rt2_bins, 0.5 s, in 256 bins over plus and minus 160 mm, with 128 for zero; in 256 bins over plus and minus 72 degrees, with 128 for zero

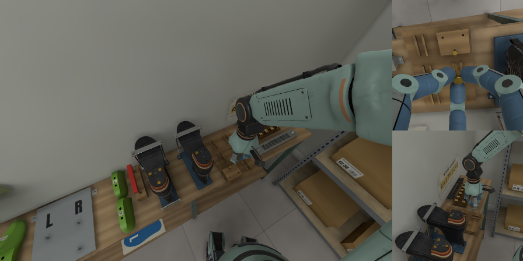R 330 98 997, -2 -6 -100, 5 100 -6, 7, tips 0 -11 146, 11 6 147, -9 5 146. Base. Camera 45 220 1519, 59 9 -80, 14 -99 0

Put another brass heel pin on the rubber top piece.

0 129 183 187 133 126 128 255 128 128 128 128 128 128 128 128 128 128 128 128
